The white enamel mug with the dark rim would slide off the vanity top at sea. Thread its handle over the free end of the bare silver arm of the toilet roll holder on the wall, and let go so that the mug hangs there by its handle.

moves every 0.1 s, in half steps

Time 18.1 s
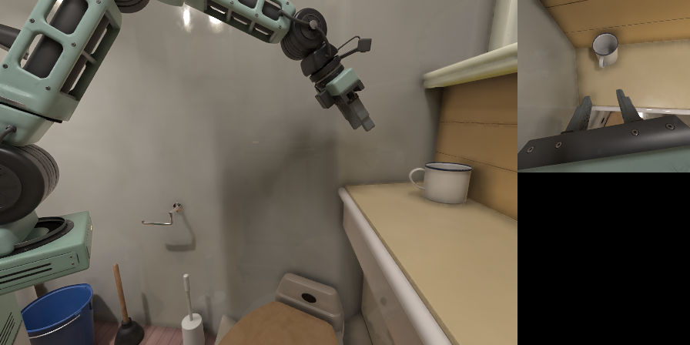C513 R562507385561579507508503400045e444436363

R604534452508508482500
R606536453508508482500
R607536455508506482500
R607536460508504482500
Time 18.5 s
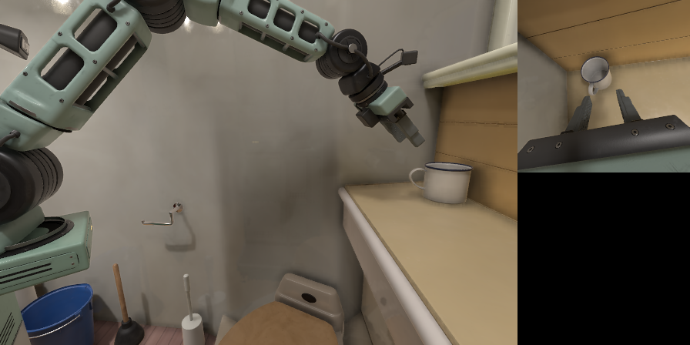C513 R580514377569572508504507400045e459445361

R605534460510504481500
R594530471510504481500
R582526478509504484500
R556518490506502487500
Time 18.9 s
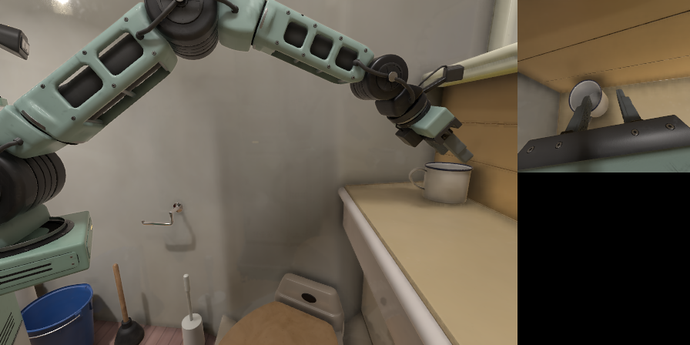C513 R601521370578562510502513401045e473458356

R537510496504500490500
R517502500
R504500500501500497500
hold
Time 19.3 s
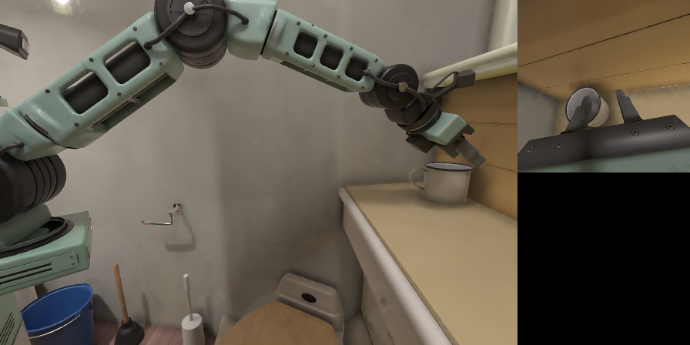C513 R605523369580560510502514401045e477463354

hold
R498496501
R499498503501500502500
R498500505500498504500
R497506510497492510500
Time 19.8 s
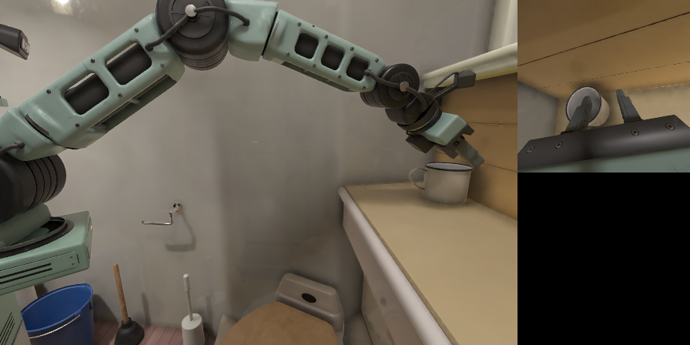C513 R605523370579561511502515401045e477463355

R500512515495488515500
R507522519495486519500
R515534522495486519500
R518538519498488516500
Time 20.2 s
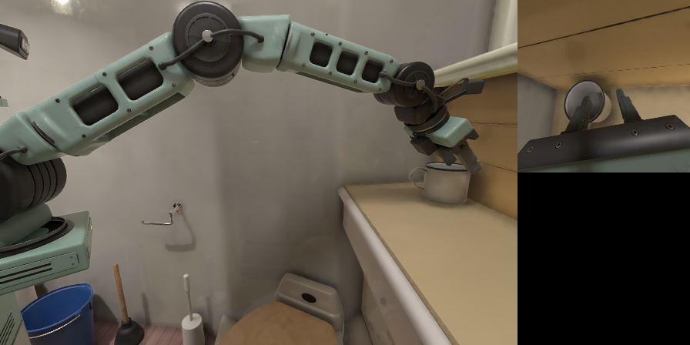C513 R607529374569571515510511401045e482471353

R519534514499492509500
R516524509
R513516506
R508510503
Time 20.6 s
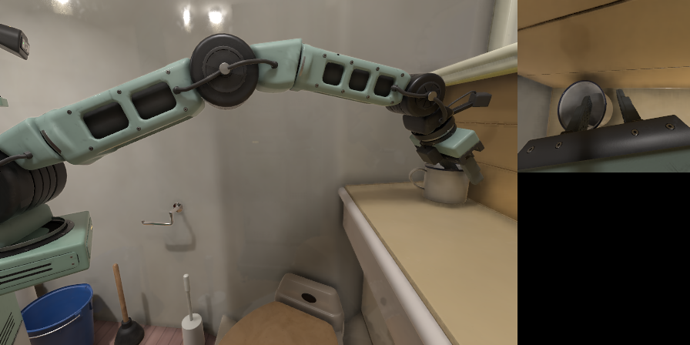C513 R610533375567573517512512401045e487481354

hold
hold
hold
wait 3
R496496501
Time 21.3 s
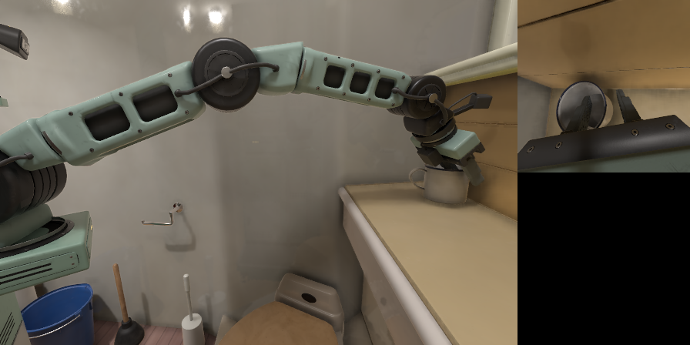C513 R611534375567572517512512401045e487482354

R496494501
hold
R496496500
hold
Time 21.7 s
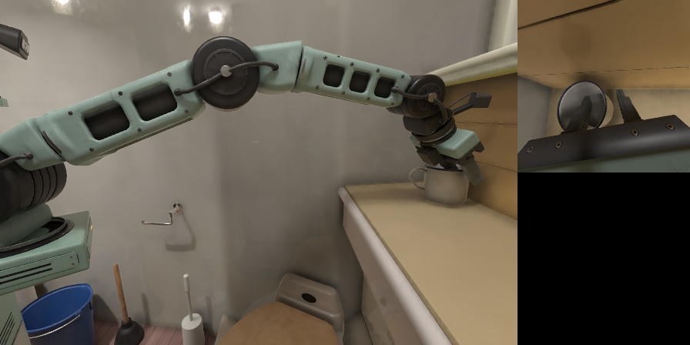C513 R611534375567572517512512401045e487482354

hold
R498496501500500500460
R498496501498500501460
R498496501498500501460
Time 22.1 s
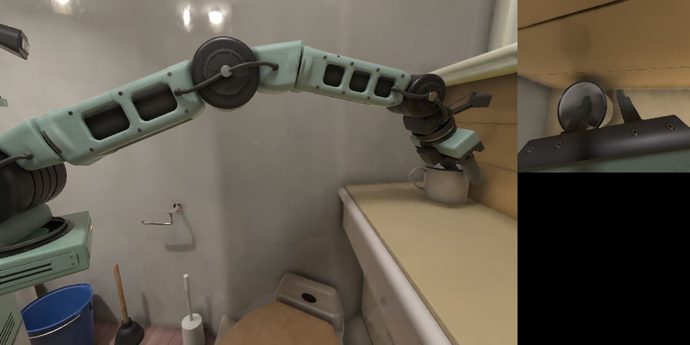C513 R611534375567573517512512401045e487482354

R498498501500500500500
hold
R497496499500500500473
hold
hold
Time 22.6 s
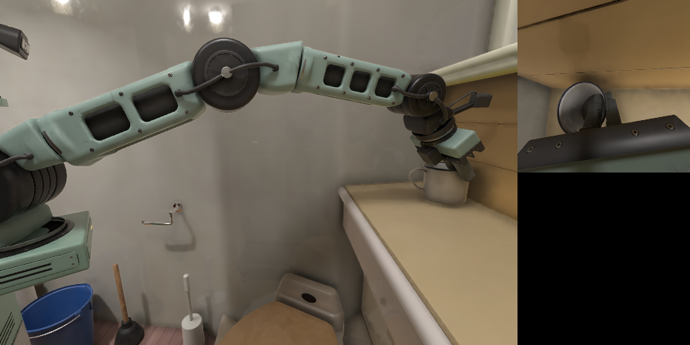C513 R611534375566573517512511401008e487482354

hold
R496488501
R494476500
R485458500
R470448499501500502500
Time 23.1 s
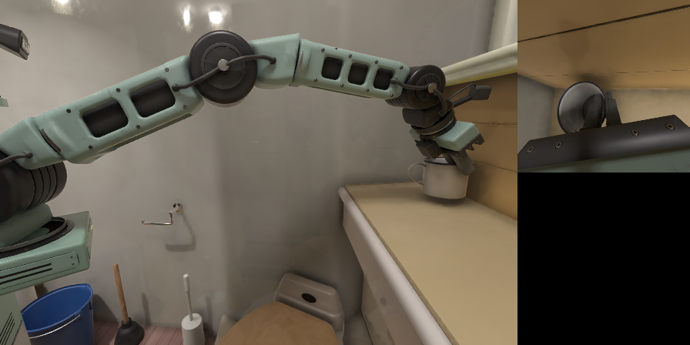C513 R609529375566573516512511401008e486480354

R438444501501500508500
R409450504501500514500
R388456506500500517500
R383464508499500520500
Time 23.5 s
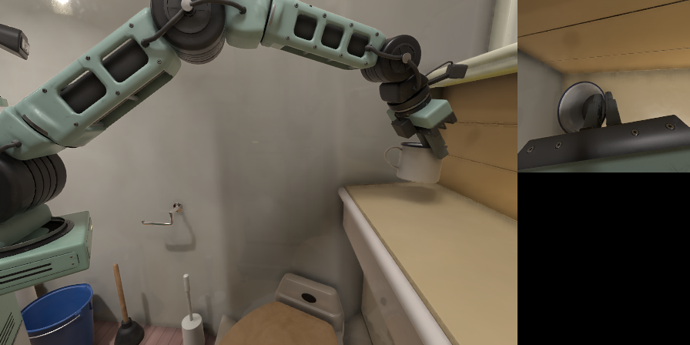C513 R592520376560578517511512401008e476461353

R379468509499500520500
R375470511500500522500
R374474514500502522500
R377480517499502520500
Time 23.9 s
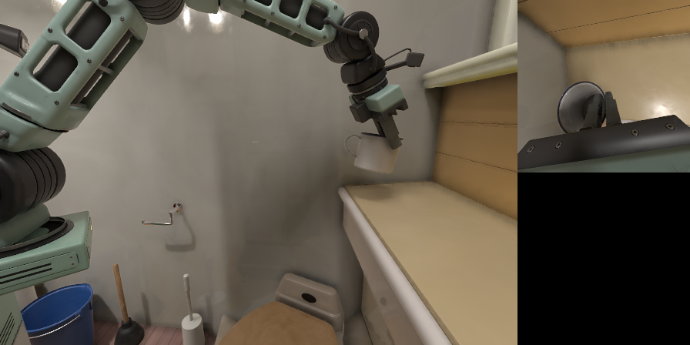C513 R569515378549586516509514401008e460445353

R379490520499502520500
R380494522501502519500
R393500523501504519500
R411504520501504514500
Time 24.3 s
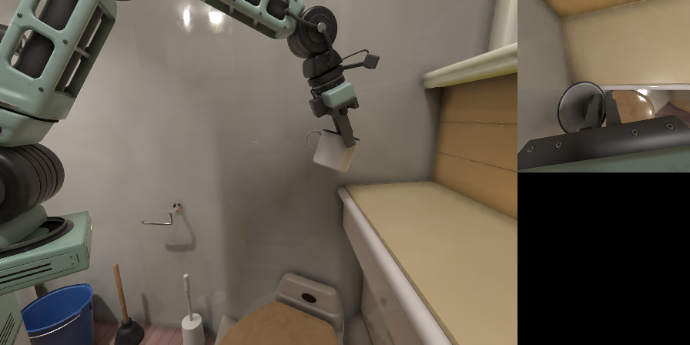C513 R549515381540590516506514401008e447435354

R436506517500502511500
R457506511500500506500
R479502506501500504500
hold
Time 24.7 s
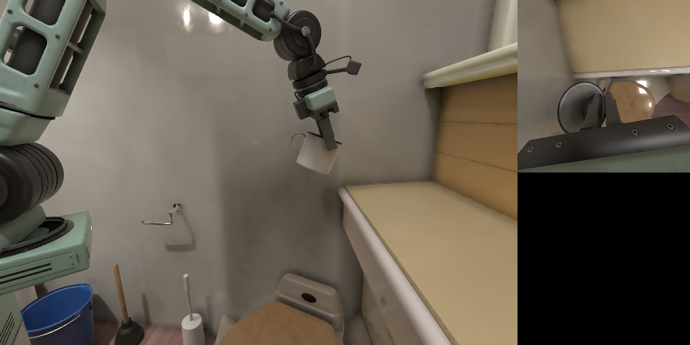C513 R540516383535592515504515401008e442433354

hold
hold
R489504504501500502500
R477514511501502504500
R459528523504502505500
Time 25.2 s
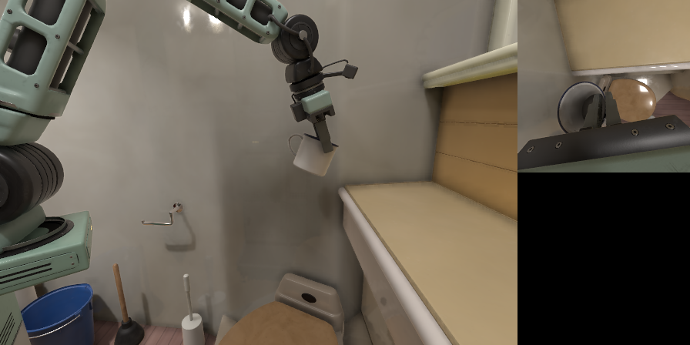C513 R538519385534593516503516401008e441433354

R444542533505504507500
R430558541507504508500
R420572547508506510500
R416578549509506512500
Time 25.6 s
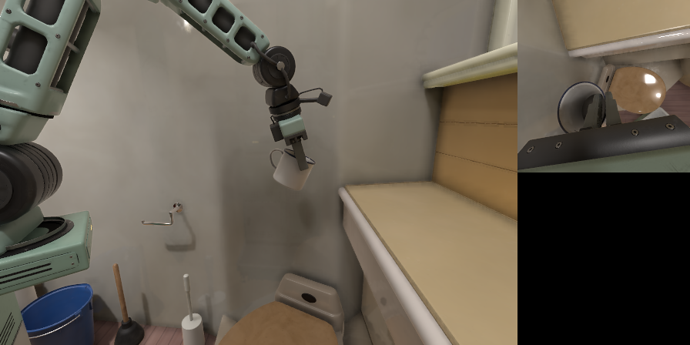C513 R526529391530593519500520402008e438431356

R416580553509506512500
R417580552509508512500
R417580552510510509500
R417580552508510510500
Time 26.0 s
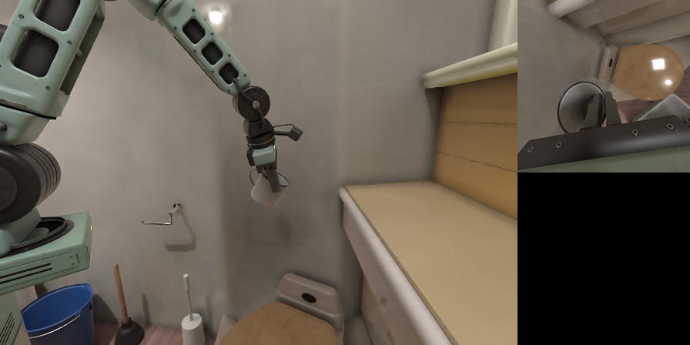C513 R508547403524594523492526404008e439433360

R416578553507510508500
R416576553507512508500
R415574551507514506500
R410572551507514506500
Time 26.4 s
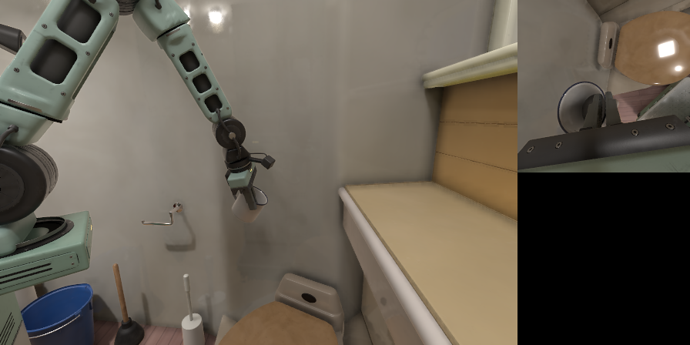C513 R492563413522594525482529406008e441436368

R409568551506516504500
R405562549505516502500
R403560547505516502500
R398556547503518503500
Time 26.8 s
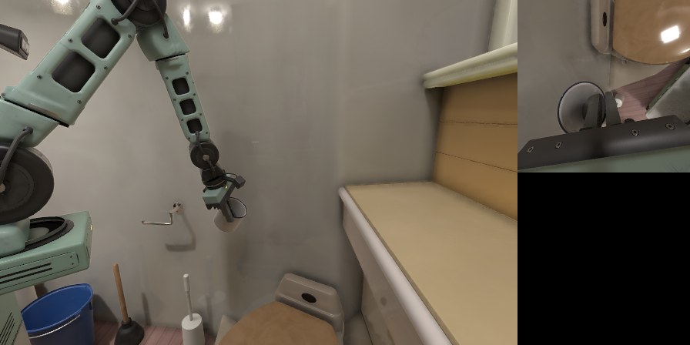C513 R474575422523594526471532410008e441441379

R396552546503520503500
R393548545503520503500
R391546539503520503500
R390542537503520501500
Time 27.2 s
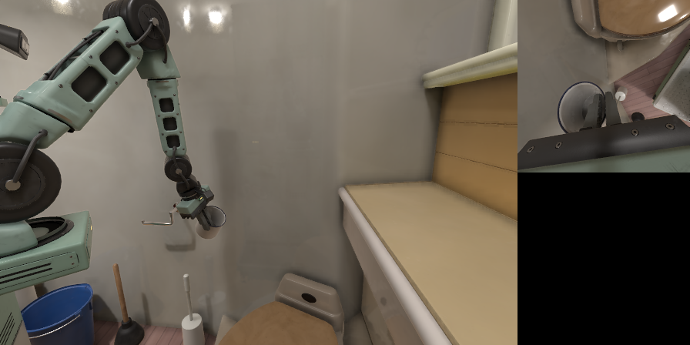C513 R453585430525594524458533415008e436447394

R387538536502520499500
R387534534502520499500
R386532533502520499500
R383532531502522499500
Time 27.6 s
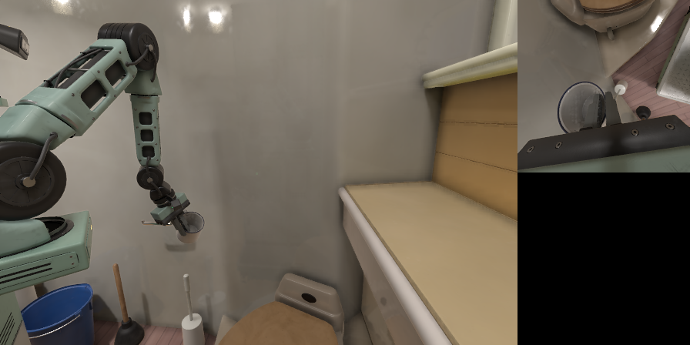C513 R434592436528594521448534421008e424453407

R383530531502522499500
R383528531504522499500
R382528528504520499500
R383528525503520497500
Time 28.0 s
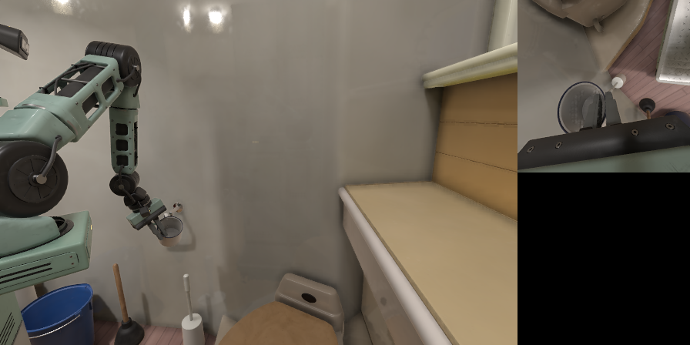C513 R409599442533593518436535431008e407461417

R381528526501520497500
R381526526502522499500
R383524525502522499500
R381524526500522500500
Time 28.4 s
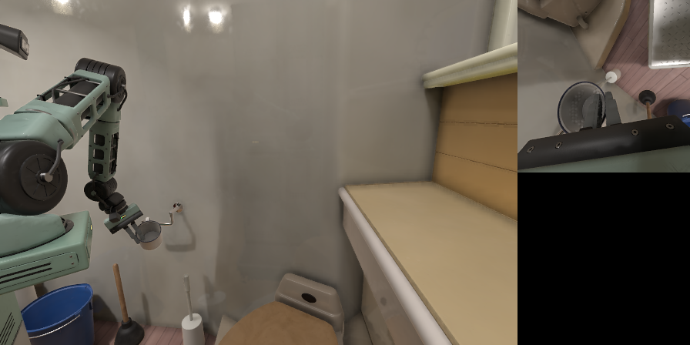C513 R386604447536592513427537442008e393469423

R383524530499522498500
R384524533497524499500
R386522537496526500500
R389522546496528501500
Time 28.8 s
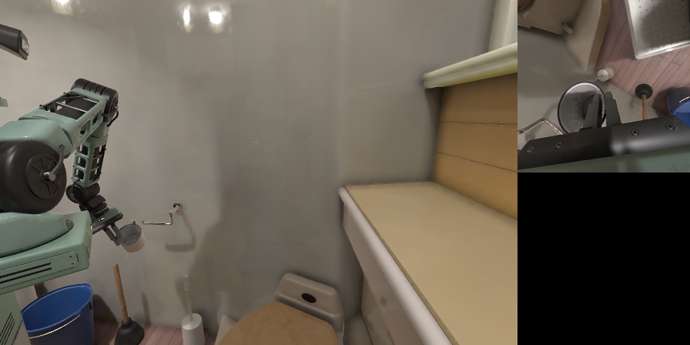C513 R363609454538592504419536454008e383482428

R393522556496530501500
R403520571496532500500
R418518580496532500500
R438512583496532501500
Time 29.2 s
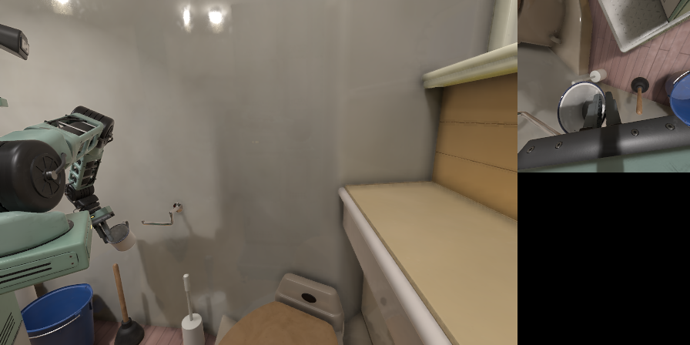C513 R345613467538592492411534471008e373500431

R456508578498528501500
R476504563501522502500
R487502544503514501500
R496498523
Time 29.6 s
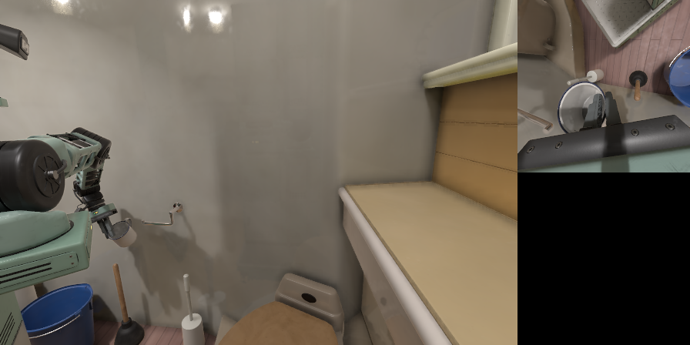C513 R340614478535593486407533483008e368516431

R499498509502502499500
hold
hold
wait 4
R500500500499500498500
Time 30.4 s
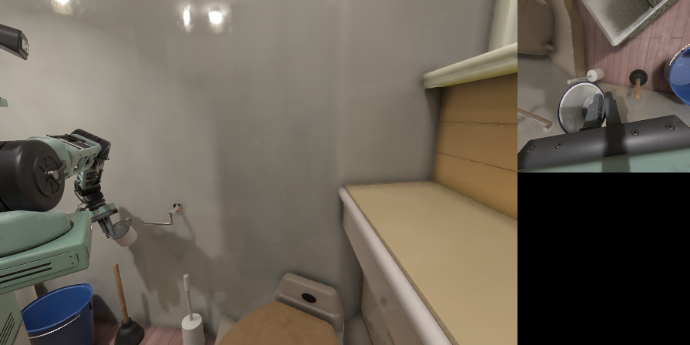C513 R340614478535593486407533484008e368517431

hold
hold
hold
R509496496
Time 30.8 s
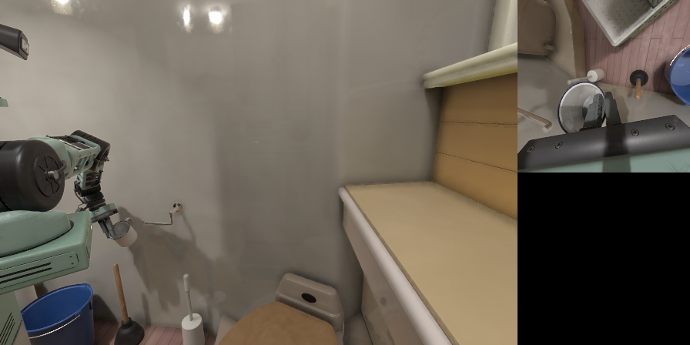C513 R340615479536592486407534483008e367518431

R519496494
R536494492502500499500
R547492488502498499500
R552492486
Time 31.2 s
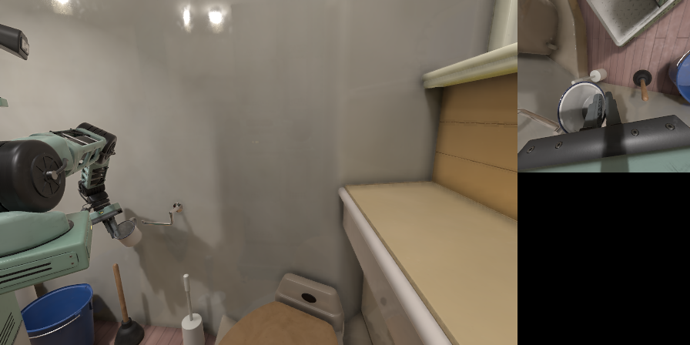C513 R348614477536592487407534483008e372512432

R551492486500498500500
R541494490
R534496493
R526498496
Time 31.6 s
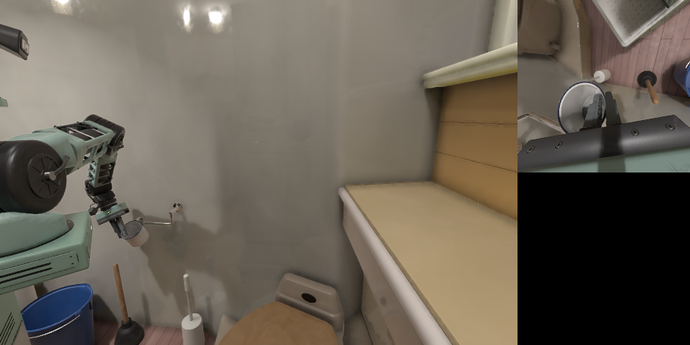C513 R355613475536592487408534482008e379507434

R526498496
R526498496
R528498495
R526498494
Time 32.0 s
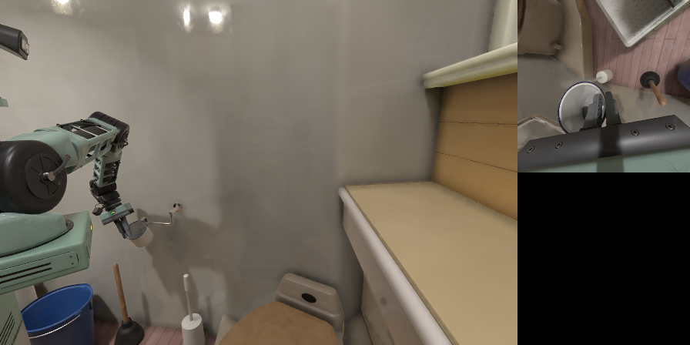C513 R361614475536592487407534482008e383505434

R528500495504500499500e511484500
R532510498512500497500e506478498
R533520502522500496500
R533530506532500494500
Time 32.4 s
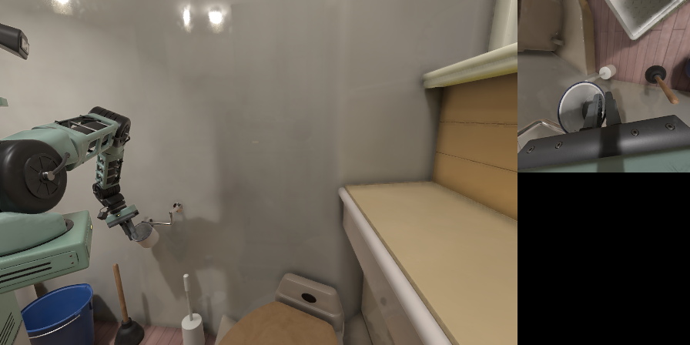C513 R367616475538593496408537486008e385501434

R528534510538500493500
R525534514540500493500
R522526517540500493500
R519524520542500492500
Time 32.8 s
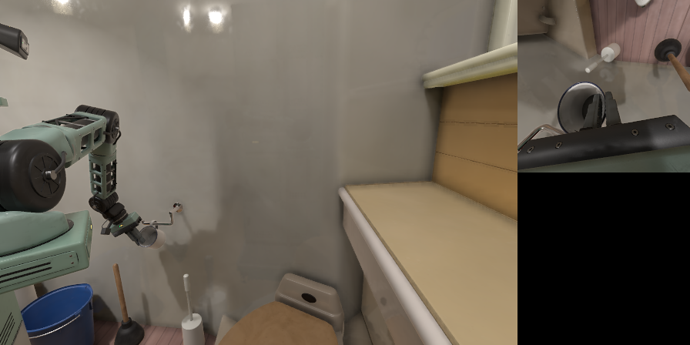C513 R372623478542589520410543496008e378498432

R515522522541500494500
R510520520536500494500
R507514519531500496500
R501510514523500497500
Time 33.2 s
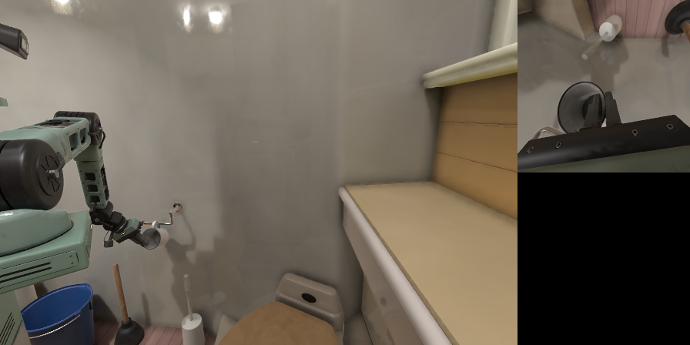C513 R374626481544581538411546506008e366501429

R502508510514500499500e470514490
R501504502508500499500
hold
R499502498
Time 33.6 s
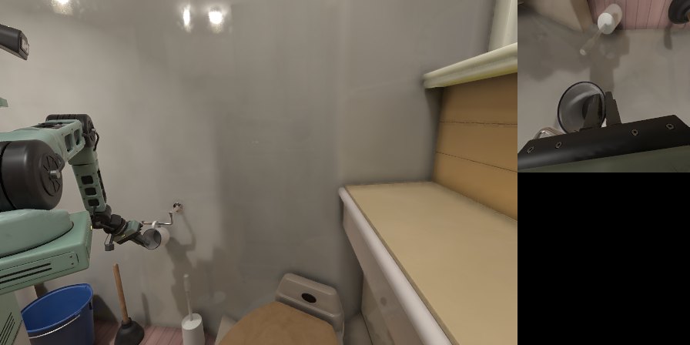C513 R374627483545577545412546509008e362503427

hold
hold
R501502497498500501528
hold
hold
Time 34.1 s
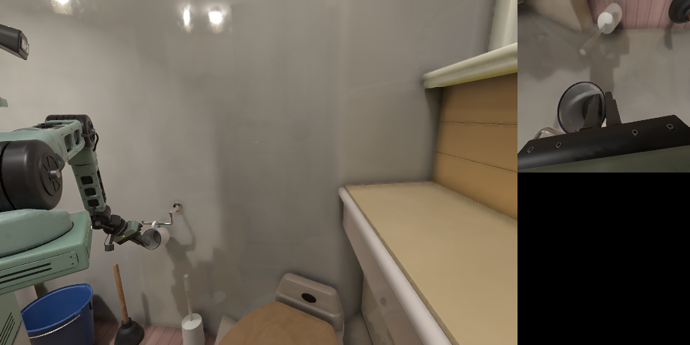C513 R374627483545577545412546509020e361503427

R500500500
hold
hold
hold
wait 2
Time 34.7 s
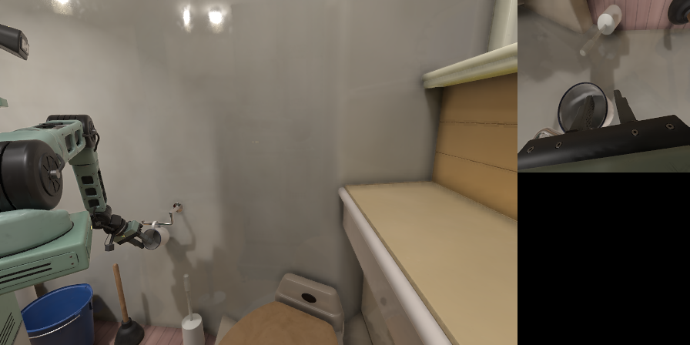C513 R374628483545578544411546509036e362503428

hold
R499496496
R495490493
R489480489
R483470483
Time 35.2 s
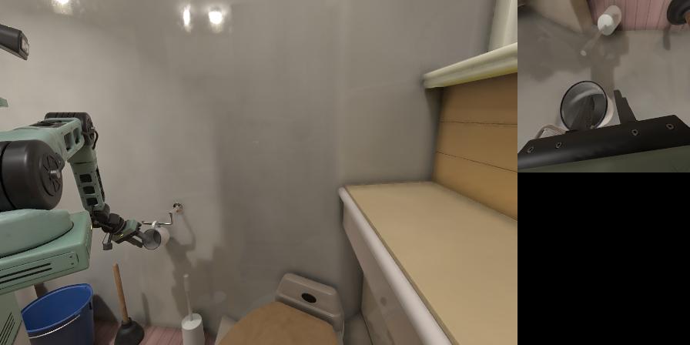C513 R373625481545578544411546509036e362501427

R478460477
R472452472
R466442464500500500540
R464436452500500500540
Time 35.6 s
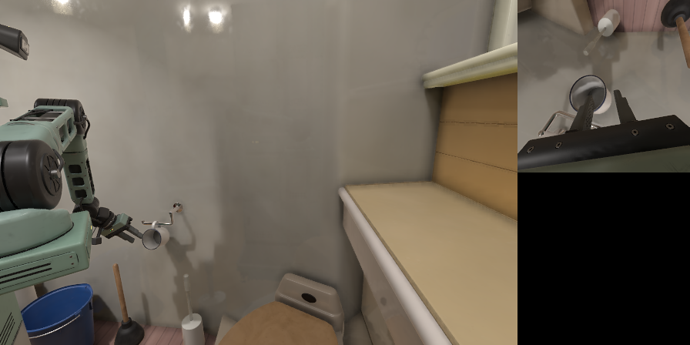C513 R368617477544578544411546509036e359492424

R464432441500500500540
R466436432500500500540
R471444432499500498540
R476454439499500498534
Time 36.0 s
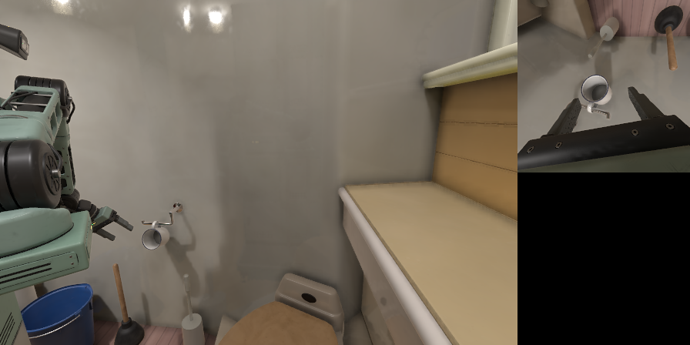C513 R362605464544578545411545509085e356479417

R481464454e487462473
R487476468e490474480
R495486483e493486488
R499494492
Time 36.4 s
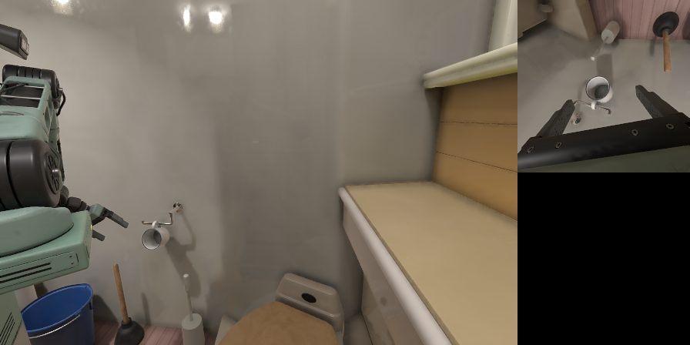C513 R359599457545578545412546509110e354473413

hold
hold
hold
hold
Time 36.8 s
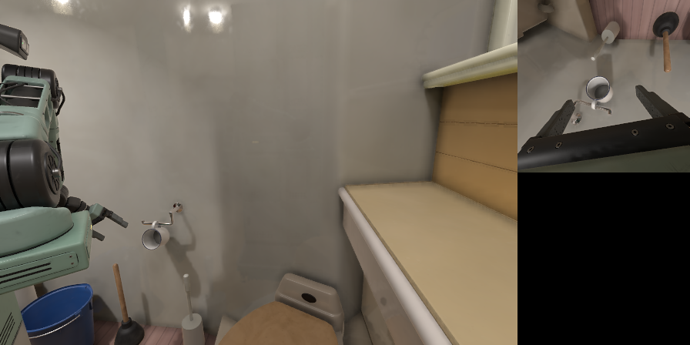C513 R359599457545578544412546509110e354473413

hold
hold
hold
hold
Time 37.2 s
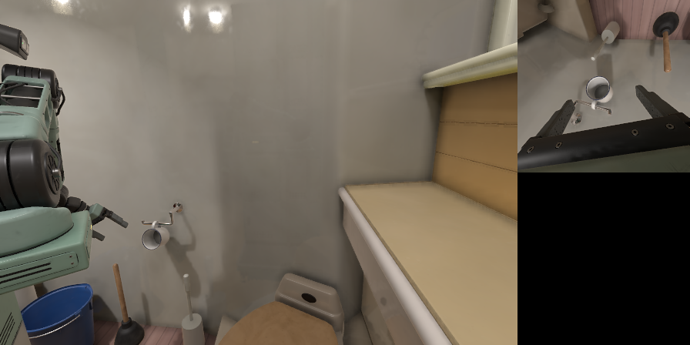C513 R359599457545578544412546509110e354473413

done
